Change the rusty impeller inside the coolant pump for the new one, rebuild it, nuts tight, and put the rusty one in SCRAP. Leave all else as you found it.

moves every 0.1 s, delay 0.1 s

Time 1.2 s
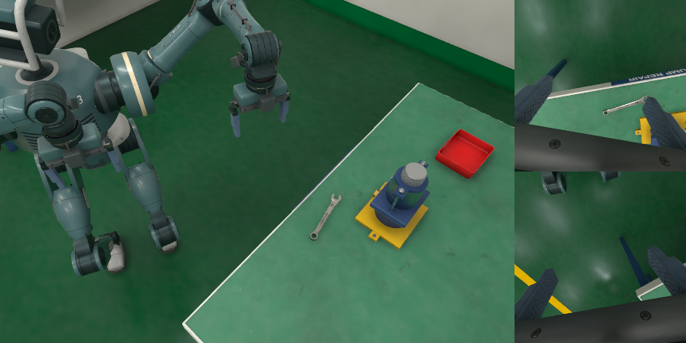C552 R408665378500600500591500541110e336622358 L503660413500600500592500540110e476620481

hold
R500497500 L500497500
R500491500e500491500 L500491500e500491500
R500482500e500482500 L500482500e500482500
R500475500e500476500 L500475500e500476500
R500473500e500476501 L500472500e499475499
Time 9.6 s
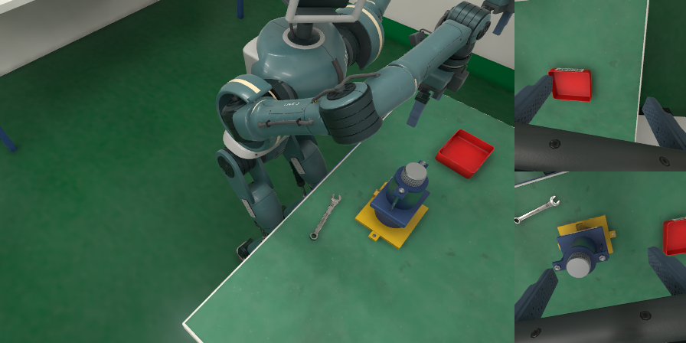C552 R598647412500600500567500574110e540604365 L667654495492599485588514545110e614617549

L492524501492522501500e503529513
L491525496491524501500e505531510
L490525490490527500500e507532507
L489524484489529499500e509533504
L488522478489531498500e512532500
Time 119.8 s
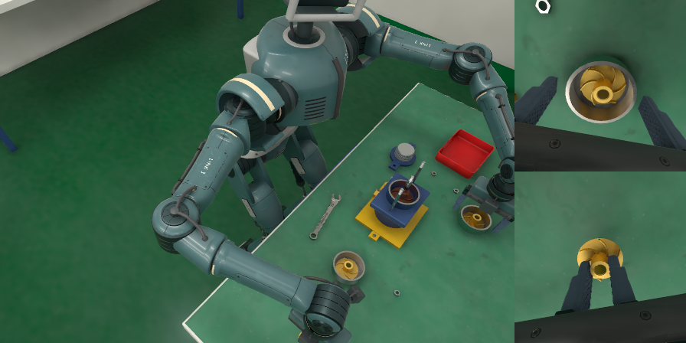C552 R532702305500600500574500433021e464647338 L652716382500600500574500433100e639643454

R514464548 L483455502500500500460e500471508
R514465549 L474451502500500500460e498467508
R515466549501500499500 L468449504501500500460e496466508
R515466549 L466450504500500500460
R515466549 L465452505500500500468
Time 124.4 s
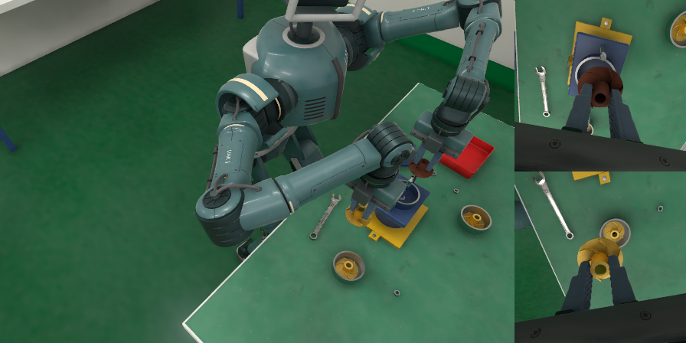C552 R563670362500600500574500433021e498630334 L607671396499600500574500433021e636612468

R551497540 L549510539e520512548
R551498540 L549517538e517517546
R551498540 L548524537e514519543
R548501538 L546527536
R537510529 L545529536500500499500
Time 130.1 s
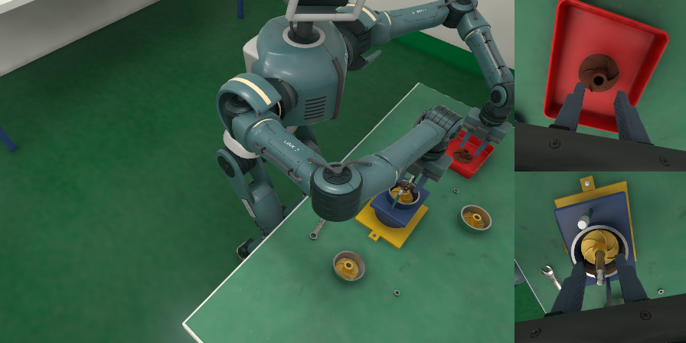C552 R597686390500600500574500433036e536631345 L665712436500600500574500433038e648638506

R490466489500500500540 L488491446500500500540e504491449
R477477474500500500540 L486495441500500500540e501493443
R464490460500501500540 L486495440500500500540e497496443
R457497453500500501540 L485496440500500500535
R456503452500500501540 L486495440
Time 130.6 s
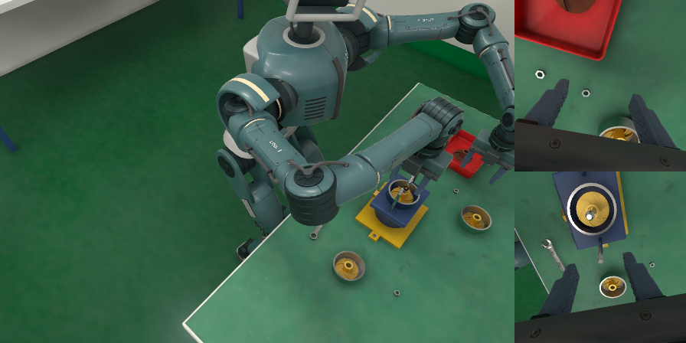C552 R584676375501600500574499433064e518628338 L658708407500600501574501433083e647635478

R459514455500500500536 L487496441
R463527459e450518488 L487500445
R469541465500500501500e459521492 L490509459
R474550471e467523495 L494516475
R477555475 L499513490
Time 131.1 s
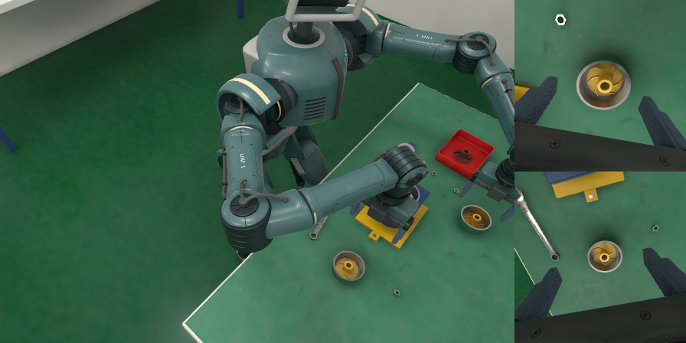C552 R566691355500600500574500433100e494638332 L652710383500600501574501433100e640641455

R480554478 L500505497
R485548485
R492537491
R497521496
hold
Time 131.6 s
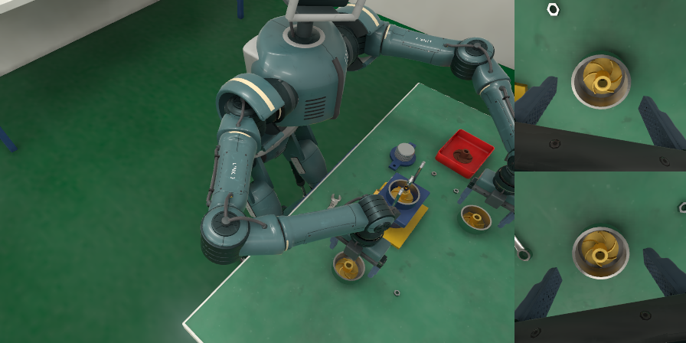C552 R559713348500600500574500433100e486648332 L652712382500600500574500433100e639642454

hold
hold
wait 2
L501500500
hold
hold
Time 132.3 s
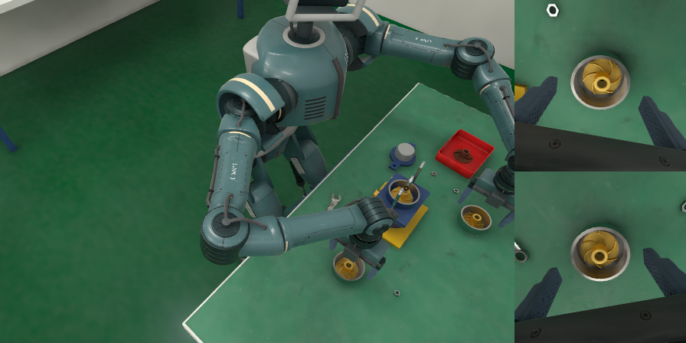C552 R559713348500600500574500433100e486648332 L653712382500600500574500433100e639642454

R500502500 L500503500
R500515500 L500515501
R500528500 L500528501e499511497
R500529499 L500529500
R500522499 L500521500
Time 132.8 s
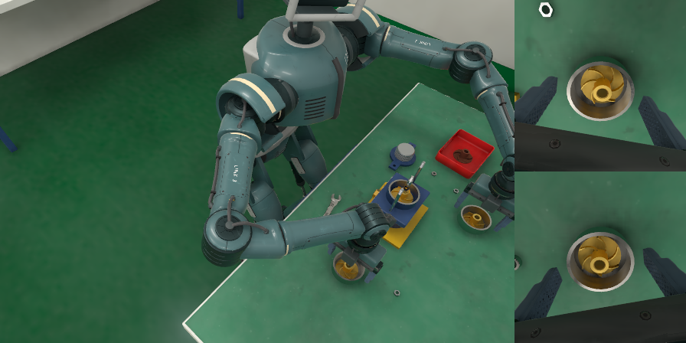C552 R560721348500600500574500433100e487651331 L653721382500600501574501433100e639645453

R500511500 L500511500
hold
hold
R500500500500500500460 L500499500500500500460
R500500500500500500460 L500499500500500500460
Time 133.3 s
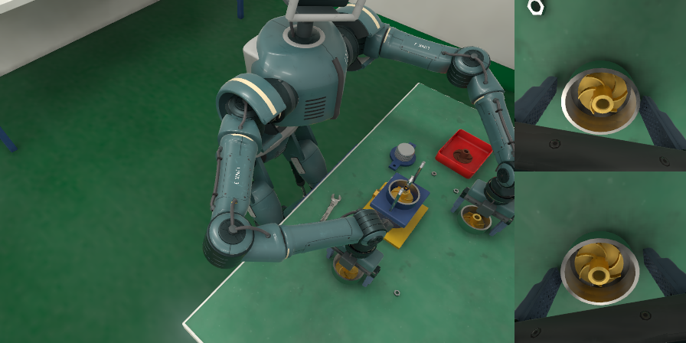C552 R560724348500600500574500433093e487652331 L653723382500600500574500433096e639647452

R500500500500500500460 L500500500500500500460
R500500500500500500460 L500500500500500500460
R500500500500500500490 L500500500500500500460
R500500500500500500490 L500500500500500500490
R500500500500500500490 L500500500500500500490
L500500500500500500490
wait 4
R500484500 L500486500
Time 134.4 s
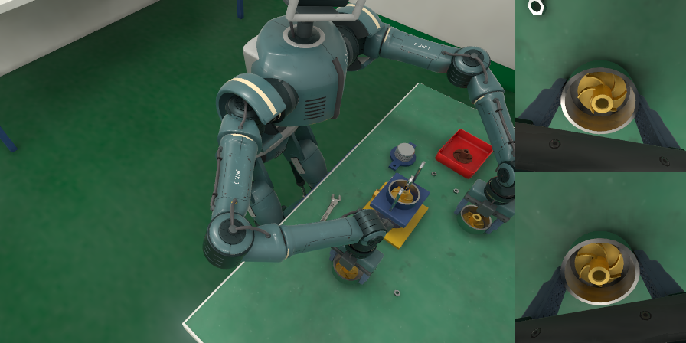C552 R560724348500600500574500433079e487652331 L653723382500600500574500433080e639647453

R499467500 L498470500
R495449500 L492451500
R489440501e485476502 L485444502e500466509
R484437501e482475504 L477442502
R480437501e478479505 L470445504
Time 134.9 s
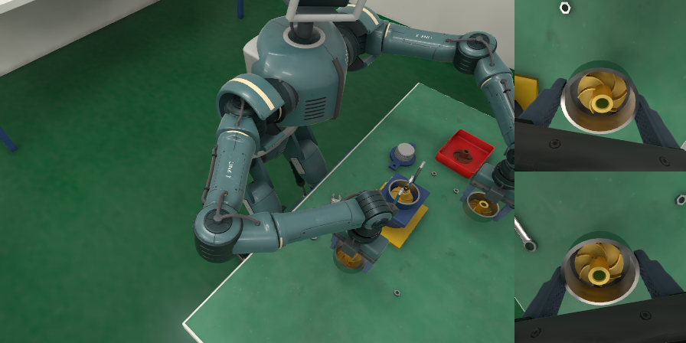C552 R556700348500600500574500433079e481643332 L647701383500600500574500433080e639634456

R477439501e479483506 L466448504
R477441501e481485506 L465449504
R480449502e486488505 L462452504
R484460501e490490504 L457457505
R491477500e495492503 L451468506
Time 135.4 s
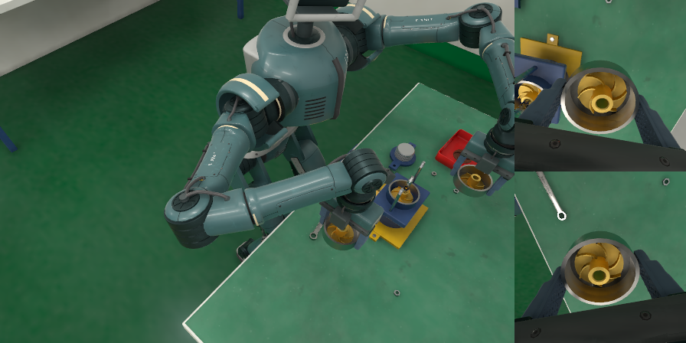C552 R545673349500600500574500433079e473636335 L628676385500600500574500433080e636619460

L445479507
L441489507
L443495507
L457507505e492494492
L474516504e496499493
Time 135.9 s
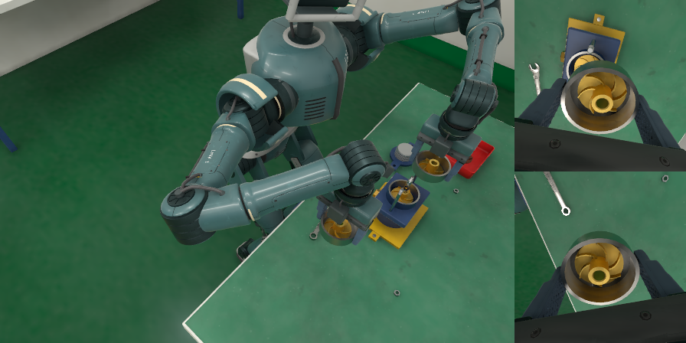C552 R544671348500600500574500433079e472635336 L601672389501600500574500433080e631612457

L489514502e499502496
hold
hold
hold
L499508500
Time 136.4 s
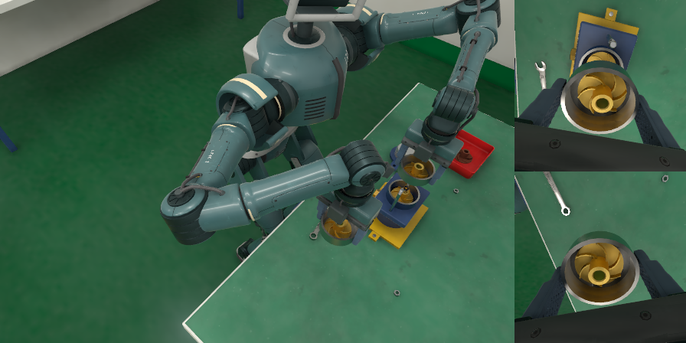C552 R544671348500600500574500433079e472635336 L598676389500600500574500433080e631613456

L499519500
L498525500
L499524500
L499523500e502508497
L500522500e502507497
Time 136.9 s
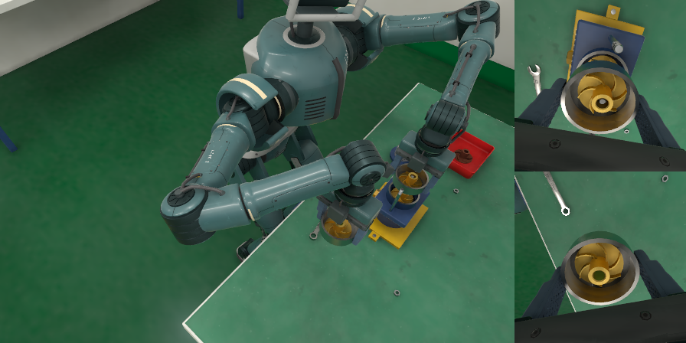C552 R544671348500600500574500433079e472635336 L597688389500600500574500433080e632618454

L501517501e502507498
L502513501e503507499
L502511501e502505499
L501510500e501503499
L500506500
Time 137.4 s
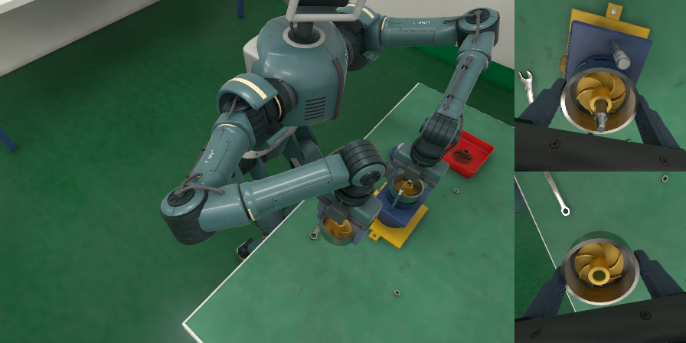C552 R545671348500600500574500433079e472635336 L598696389500600500574500433080e633621452

hold
hold
L500501500500500500520
hold
hold
hold
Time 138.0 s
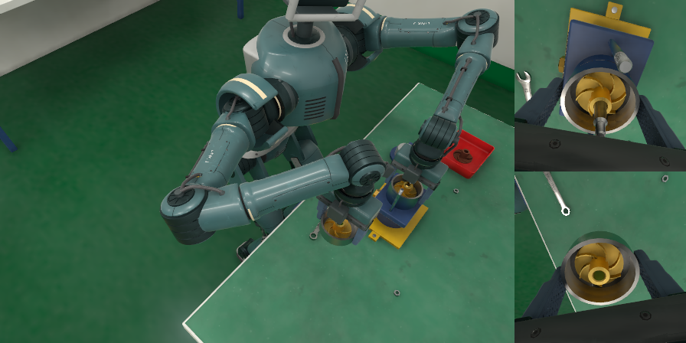C552 R544671348500600500574500433079e472635336 L598696389500600500574500433096e633622452

hold
hold
L500492501
L500477500
L500464500
L500460500e496482508
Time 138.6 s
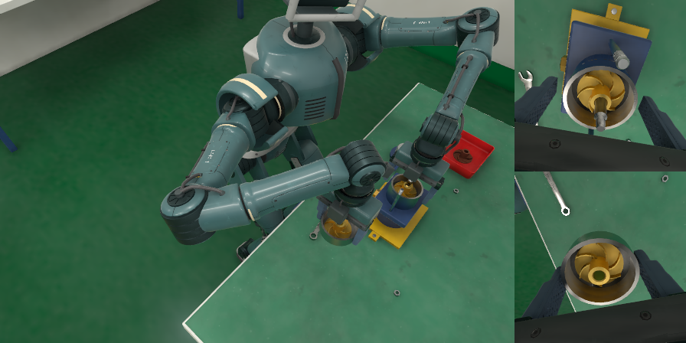C552 R544671348500600500574500433079e472635336 L598690389500600500574500433100e632619454

L505463505500496500500e498482513
L515470513500488500500e503484521
R508498507 L526479522500478500460e509488531
R522497517 L534490530500471500460e513492538
R537498528 L538498533500467500460e514496542
